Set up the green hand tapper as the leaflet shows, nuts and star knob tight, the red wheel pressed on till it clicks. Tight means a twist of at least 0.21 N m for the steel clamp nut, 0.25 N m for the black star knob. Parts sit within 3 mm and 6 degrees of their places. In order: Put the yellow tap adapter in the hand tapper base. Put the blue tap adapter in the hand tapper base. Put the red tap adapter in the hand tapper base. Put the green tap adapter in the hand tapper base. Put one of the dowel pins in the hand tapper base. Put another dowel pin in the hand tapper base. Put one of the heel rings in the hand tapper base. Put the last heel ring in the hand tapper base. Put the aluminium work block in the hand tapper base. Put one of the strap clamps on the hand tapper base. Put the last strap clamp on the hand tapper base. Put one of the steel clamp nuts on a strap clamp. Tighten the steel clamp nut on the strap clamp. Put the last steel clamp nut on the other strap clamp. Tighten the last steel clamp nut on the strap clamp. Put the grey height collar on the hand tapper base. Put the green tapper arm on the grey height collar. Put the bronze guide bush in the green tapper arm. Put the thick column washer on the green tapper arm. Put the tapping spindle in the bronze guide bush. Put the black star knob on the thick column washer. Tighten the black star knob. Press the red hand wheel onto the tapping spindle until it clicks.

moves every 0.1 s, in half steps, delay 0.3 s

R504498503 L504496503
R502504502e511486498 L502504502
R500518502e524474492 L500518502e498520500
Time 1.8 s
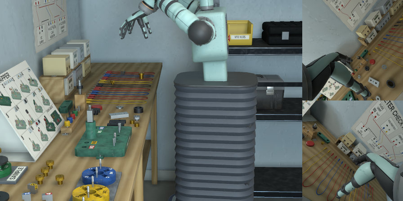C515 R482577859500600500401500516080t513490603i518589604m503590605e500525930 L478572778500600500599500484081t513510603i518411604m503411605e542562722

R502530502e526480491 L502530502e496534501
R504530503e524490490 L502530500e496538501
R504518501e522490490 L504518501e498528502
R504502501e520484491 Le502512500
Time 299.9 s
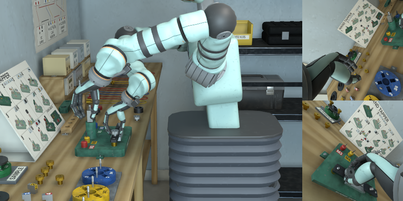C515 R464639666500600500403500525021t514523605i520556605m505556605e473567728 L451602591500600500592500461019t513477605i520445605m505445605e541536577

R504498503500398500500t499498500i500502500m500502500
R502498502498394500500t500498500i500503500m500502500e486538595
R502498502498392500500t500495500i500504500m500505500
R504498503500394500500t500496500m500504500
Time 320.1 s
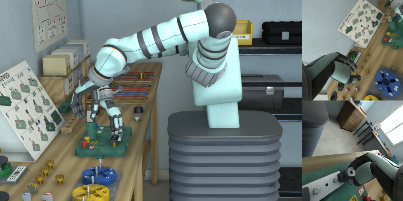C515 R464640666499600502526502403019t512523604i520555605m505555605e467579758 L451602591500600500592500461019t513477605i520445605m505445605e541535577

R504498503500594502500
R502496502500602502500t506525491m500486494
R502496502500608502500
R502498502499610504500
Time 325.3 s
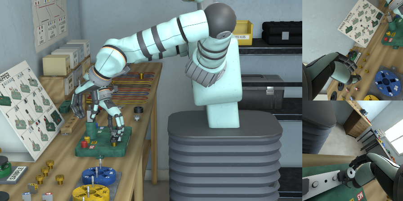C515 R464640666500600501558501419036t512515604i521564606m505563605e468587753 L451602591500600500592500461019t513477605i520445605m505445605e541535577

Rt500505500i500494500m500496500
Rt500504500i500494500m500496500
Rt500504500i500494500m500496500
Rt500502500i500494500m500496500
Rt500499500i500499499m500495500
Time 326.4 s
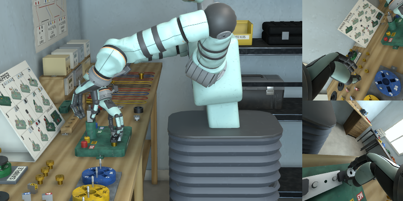C515 R464640666500600501558501419021t513522604i520555605m505556605e468587753 L451602591500600500592500461019t513477605i520445605m505445605e541535577

R502496502500582502500t504523492m499489496
R502496502498582500500t506522493
R502498502498580500500t509522493e498456498
R500498502500582500500m499488495
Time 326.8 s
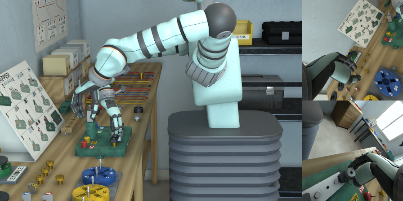C515 R464640666499600502521502402019t509523604i521554605m506557605e467579759 L451602591500600500592500461019t513477605i520445605m505445605e541536577

R500496502500584502500t512522493
R499496504497584504500
R497496504498584502500t513522493m499486495
R497496504500566502500
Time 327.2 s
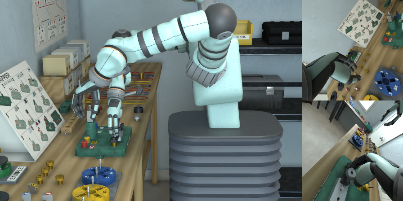C515 R464640666501600502461502408019t506524603i521553605m506557605e467573757 L451602591500600500592500461019t513477605i520445605m505445605e541536577

R499498504502534502500
hold
Rt498517493m499486494
hold
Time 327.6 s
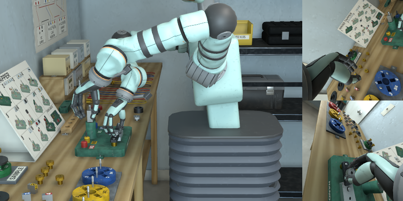C515 R464640665500600500420500440017t516525604i521552605m505557605e467573750 L451602590500600500592500461019t513477605i520445605m505445605e541536577

Rt497509497i499495498m500492497
Rt500501500i500499500m500499500
R498496510t500499500i500501500m500501500
Rt500499500i499501500m500501500
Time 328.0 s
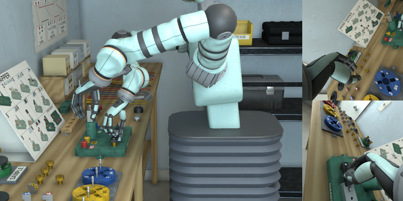C515 R464640665500600500419500442014t520527603i520551605m505557605e467573749 L451602590500600500592500461019t513477605i520445605m505445605e541535577

Rt499499500i499501500m500502500
R501498504500500500500t499498500i499500499m500502500
Rt496492500i499508499m500508500
R504498503t492490500i499510499m500506500
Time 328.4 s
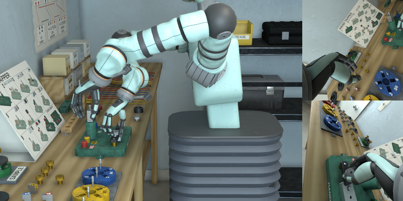C515 R464640666499600501419500442021t521524604i521556606m505559605e467573750 L450602591500600500592500461019t513477605i520445605m505445605e541536577

Rt490489500i499510500m500503500
Rt494495500i500504500
Rt498499500i500500501
Ri500498500
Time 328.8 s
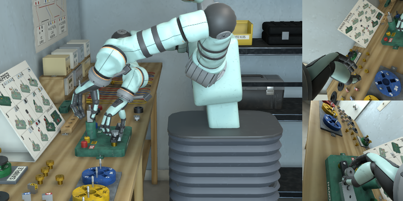C515 R464640666499600501418500442037t515515604i520564605m506565605e467573750 L450602591500600500592500461019t513477605i520445605m505445605e541536577

hold
Rt500501500
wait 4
R504496501
hold
hold
hold
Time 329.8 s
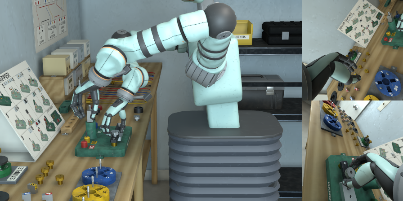C515 R464640666499600501419500442037t513514604i520564605m505564605e467573750 L451602591500600500592500461019t513476605i520445605m505445605e541536577

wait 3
R502496500500496500500
R502496498500460498500
R504498501500420498500
R503498505498406498500
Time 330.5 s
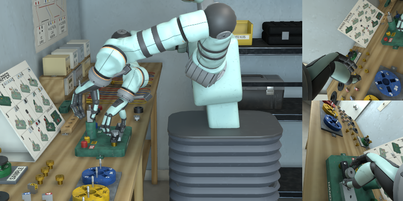C515 R464640666499600501419500441037t513514604i520564605m505564605e467573750 L451602591500600500592500461019t513477605i520445605m505445605e541536577

R501498504498406498500
R500496502498408500500
R498494500498412500500e502548509
R498496500498410500500
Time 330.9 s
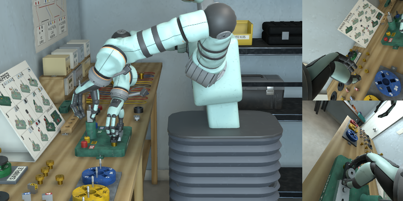C515 R465640666500600502473502404037t513514604i520564605m505564605e467573758 L450602591500600500592500461019t513477605i520445605m505445605e541536577

R502498502498404498500
R504496503498418498500
R504496501498458500500
hold
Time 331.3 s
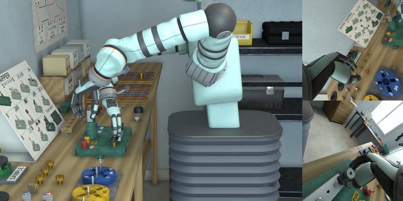C515 R464640666500600501542501409037t513514604i520564605m505564605e468585756 L451602591500600500592500461019t513477605i520445605m505445605e541535577

hold
R502496502500500500500
hold
R502498502
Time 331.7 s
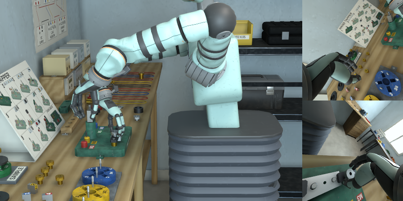C515 R464640666500600500558500419037t513514604i520564605m505564605e468587753 L451602591500600500592500461019t513477605i520445605m505445605e541535577

hold
Rt500502500i500498500m500497500
Rt500504500i500496500m500495500
Rt500504500i500496500m500495500
Rt500504500i500496500m500495500
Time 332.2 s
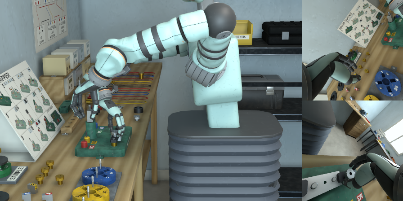C515 R464640666500600500558500419036t513515604i520564605m505564605e468587753 L450602591500600500592500461019t513477605i520445605m505445605e541535577

Rt500504500i500496500m500495500
Ri500496500m500495500
Rt500498500i500496500m500494500
Rt500498500i500496500m500494500
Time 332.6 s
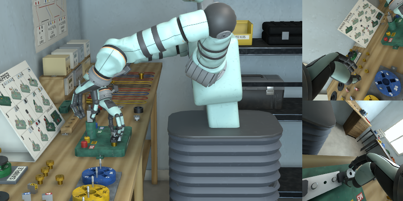C515 R464640666500600500558500419028t513518604i520559605m505558605e468587753 L451602591500600500592500461019t513477605i520445605m505445605e541535577

Ri500496500m500500499
Ri500496500
Ri500496500m500501499
Rt500502500i500501500m500499500
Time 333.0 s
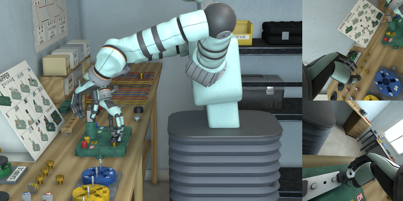C515 R464640666500600500558500419025t513517604i520553605m506554606e468587753 L451602591500600500592500461019t513477605i520445605m505445605e541535577

Rt500508499i499497499m500495499
Rt501512498i499495498m500494498
R502498502500504500500t501512497m500494497
R502498502500532500500t501514497i499494498m499493497
R502496502500564502500t501516496i499493498m499492497
R502496502500578502500t502516496i498492498m499491497
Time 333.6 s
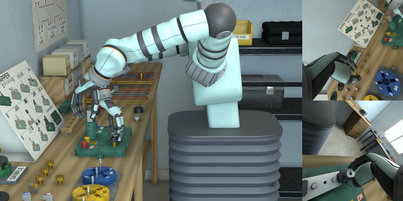C515 R464640666500600500557500418021t513519604i520552605m506554605e468587753 L451602591500600500592500461019t513477605i520445605m505445605e541535577

R502496502500582500500t505518495i498491497m500490496
R502498502500582500500t508520494i498490496m500488495
R504498503500580500500t509521494i498489496
R504496503500580502500
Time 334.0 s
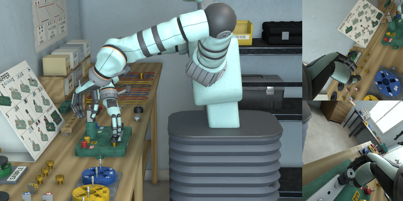C515 R464640666500600501505501400020t508521604i520553605m505555605e467577759 L451602591500600500592500461019t513477605i520445605m505445605e541535577

R501496504498582502500t509521494m498486494
R497496506498584502500
R495496507500580502500t502518494i498491497m498480492
R494496509502552502500t498513496m499479491
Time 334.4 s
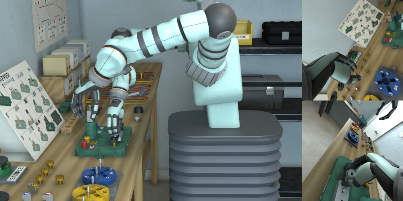C515 R465640665501600500447501415015t515525603i520549604m506557606e467572756 L451602590500600500592500461019t513477605i520445605m505445605e541535577

Rt497512495m499483494
Rt496510496
Rt496512495i499494498m496484494
hold
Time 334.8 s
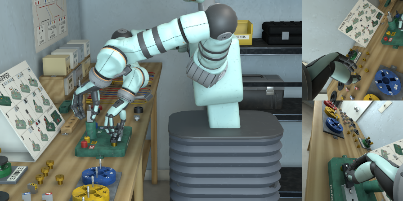C515 R465640664501600500419500441003t519533602i519544603m509554606e467572749 L451603590500600500592501461019t513477605i520445605m505445605e541535577

Rt495505498i499499500m498487495
Rt494492502i501510502m498498498
Rt493482503i501518502m499506498
Rt493480503i501518501m498508498
Rt491482502i500516500m499507499
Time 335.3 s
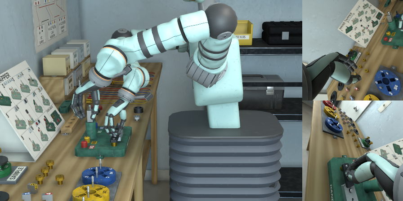C515 R465639664500600499419500441004t519534602i519545604m508556607e467572749 L451602590500600500592501461019t513477605i520445605m505445605e541535577

Rt496490500i499507500m499505500
Rt499498500i500502500m499501500
Rt501502500i500498500
Rt501503500
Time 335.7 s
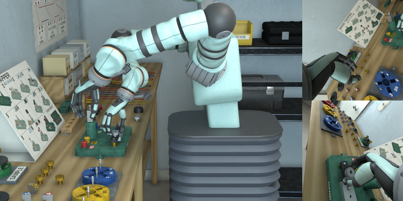C515 R464640667500600500419500442038t512513605i520565605m506564605e467572750 L450602592500600500592500461019t513477605i520445605m505445605e541535577

hold
hold
hold
hold
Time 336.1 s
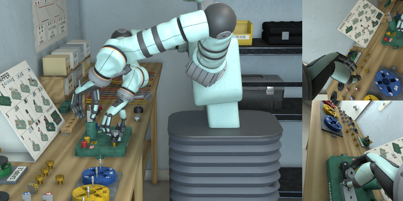C515 R464639666500600500419500442038t512514605i520564605m505565605e467572749 L451602591500600500592500461019t513477605i520445605m505445605e541535577

hold
hold
Re502480490
R502498502
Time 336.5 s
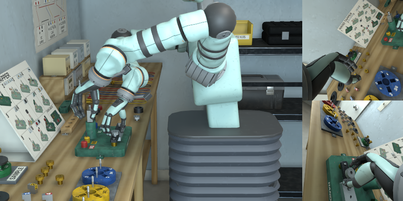C515 R464640666500600500419500442037t512514605i520564605m505564605e467572749 L451602591500600500592500461019t513477605i520445605m505445605e541535577

hold
hold
R502484502t500499500i500502500m500501500
R503470505e502474502
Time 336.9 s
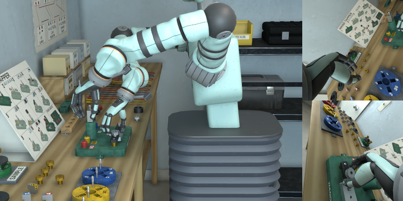C515 R464640666500600500419500442037t512514605i520564605m505564605e468569748 L451602591500600500592500461019t513477605i520445605m505445605e541535577

R508466522500492500500
R510468543500484500500
R515476570500476500500
R519484593500470500500
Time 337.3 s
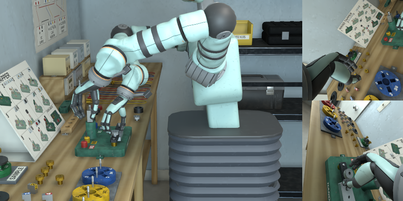C515 R464636667500600500419500441039t512514605i520565605m505565605e468565751 L450602591500600500592500461019t513477605i520445605m505445605e541536577

R521492604500466500500
R523498604500466498500
R523500604502466498500
R523498604502466498500e555480610
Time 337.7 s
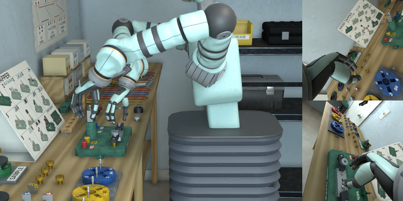C515 R467631683499600500433499426040t512513605i520566605m505565605e469563774 L450602591500600500592500461019t513477605i520445605m505445605e541536577

R523498606500466498500e567470600
R523500606500466498500
R523500606502466498500
R523498604502464498500
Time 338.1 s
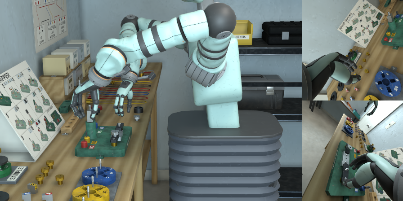C515 R471632706499600500454500411040t512513605i520566605m505565605e481559799 L450602591500600500592500461019t513477605i520445605m505445605e541536577

R521500604500466498500
R520504601500468500500
R521514595500468500500
R520524587500468498500
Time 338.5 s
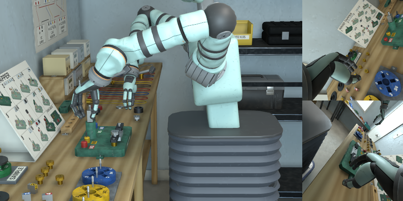C515 R476632730500600500480500402040t512513605i520566605m505565605e499552816 L451602591500600500592500461019t513477605i520445605m505445605e541536577

R516534566500474498500
R508538542502480498500
R504532521502488498500
R502522509
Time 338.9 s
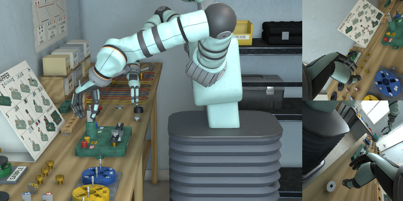C515 R479636749499600499503499400040t512513605i520566605m505565605e513558825 L451602591500600500592500461019t513477605i520445605m505445605e541536577

R504510503502498500500
hold
hold
hold
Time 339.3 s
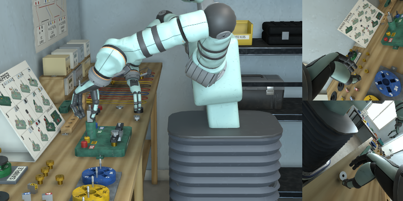C515 R480643754500600500511500401040t512513605i520566605m505565605e512561826 L450602591500600500592500461019t513477605i520445605m505445605e541536577

hold
hold
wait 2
R500512500
R498526498
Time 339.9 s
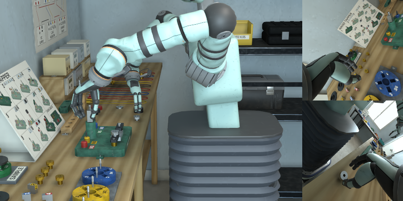C515 R480643754500600500511500401040t512513605i520566605m505565605e512561826 L450602591500600500592500461019t513477605i520445605m505445605e541536577

R500532498
R502532500e481512494
R502524500500500500500
R504516501
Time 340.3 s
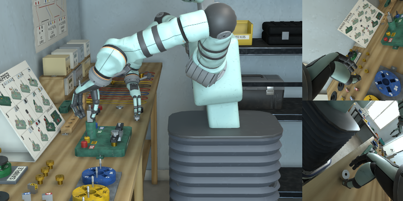C515 R480648753500600500511500401040t512513605i520566605m505565605e510564825 L451602591500600500592500461019t513477605i520445605m505445605e541536577

hold
hold
hold
R500498500
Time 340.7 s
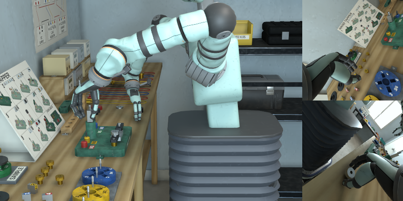C515 R480652753500600500511500401040t512513605i520566605m505565605e507565824 L451602591500600500592500461019t513477605i520445605m505445605e541536577

hold
hold
hold
hold
hold
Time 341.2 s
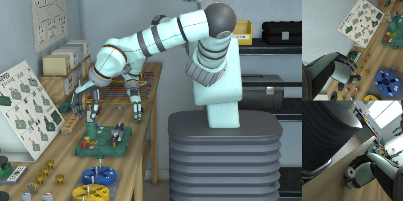C515 R480652753500600500511500401040t512513605i520566605m505565605e507565824 L451602591500600500592500461019t513477605i520445605m505445605e541536577

R500498500
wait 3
Rt501506500i500495500m500495500
hold
Ri500495500
Rt500505500i500495500m500495500
Rt500505500i500495500m500495500
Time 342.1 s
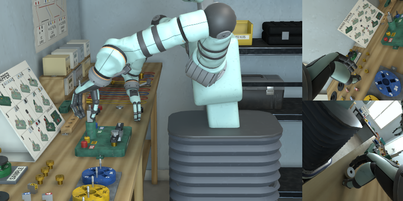C515 R479653753500600500511500401035t512515605i520564605m505563605e507565824 L451602591500600500592500461019t513477605i520445605m505445605e541536577

Ri500495500m500495500
Rt500505500i500495500m500495500
Rt500503499i500499500m500499500
Rt500507498i499498499m500498499
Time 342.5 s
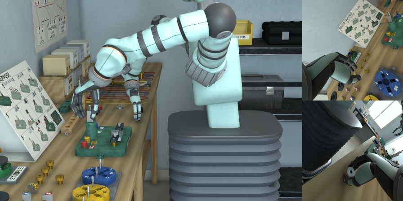C515 R479653753500600500511500401024t513521605i520558605m505558605e507565824 L451602591500600500592500461019t513477605i520445605m505445605e541536577

Rt501510497i499497499m500497498
Rt501509498
Rt501509498i499495499m500495498
hold
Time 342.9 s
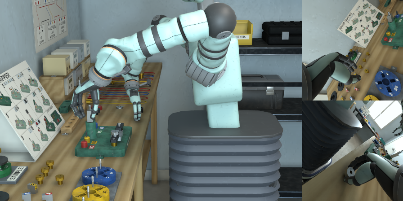C515 R479652753500600500511500401023t513522605i520557605m505557606e507565824 L451602591500600500592500461019t513477605i520445605m505445605e541536577

Rt500508498
hold
R502490500
R502480500
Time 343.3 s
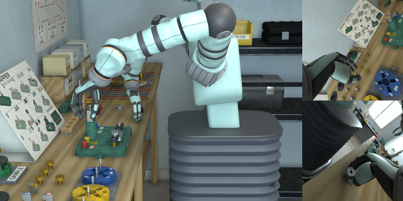C515 R479653753500600500511500401022t513523604i520557605m505557605e507565824 L451602591500600500592500461019t513477605i520445605m505445605e541536577

R502470498
R503460496500504500500
R497452483502512498500
R491446460503520496500
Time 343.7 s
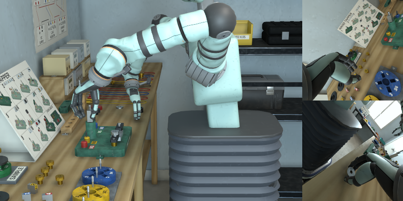C515 R479650753500600500511500401022t513522604i520557605m505557605e509563824 L450602591500600500592500461019t513477605i520445605m505445605e541536577

R484448434505526497500
R478458412505530497500e427450442
R476470400504532499500e413446421
R475476396506532499500
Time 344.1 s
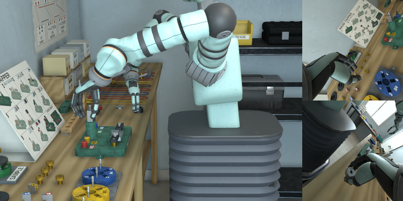C515 R478639747502600502499502400022t513522604i520557605m505557605e505557821 L451602591500600500592500461019t513477605i520445605m505445605e541536577

R477480396504532499500
R476484398504532499500
R476486402506532501500
R475488404506530501500
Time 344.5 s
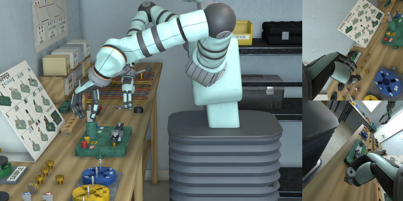C515 R472633724504600507476508403022t512522604i520557605m505557605e487547801 L450602591500600500592500461019t513477605i520445605m505445605e541536577

R479496415504526501500
R484504432502522502500
R488510453502516502500
R494514477
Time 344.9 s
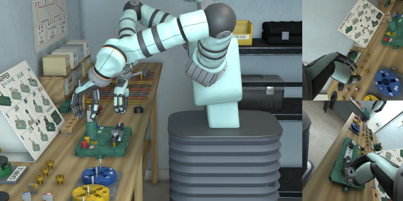C515 R467631702507599511454513412022t512522604i520557605m505557605e475546779 L451602591500600500592500461019t513477605i520445605m505445605e541536577

R499510494500504502500
R502504500
R502500500498500500500
hold
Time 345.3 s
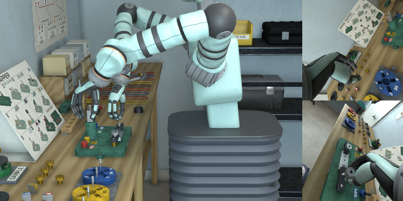C515 R465634693508599512446514417022t512522604i520557605m505557605e472549771 L451602591500600500592500461019t513477605i520445605m505445605e541535577

R502496502
hold
hold
hold
